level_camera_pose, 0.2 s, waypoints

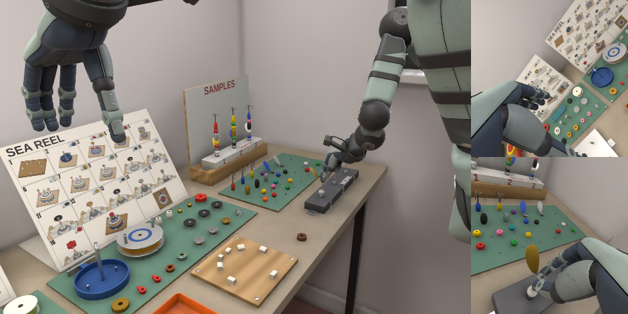R 237 426 926, -43 90 4, 9 0 100, 1, tips 13 30 105, 13 51 105, 5 37 56, -8 35 50. L -153 96 348, 1 100 -1, 81 -1 -59, 81, tips 13 10 103, 18 -89 104, 3 -89 105, -11 -90 102. Base. Camera 1294, -1 36 93, 100 3 0
R559606481457590504509500600001t500500500i500500500m500500500r500500500 L462524337501600499581499441081t500500500i500500500m500500500r500500500 B500500500

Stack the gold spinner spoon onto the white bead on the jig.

R559611481457590504509500600000t501505498i501495499m500501500
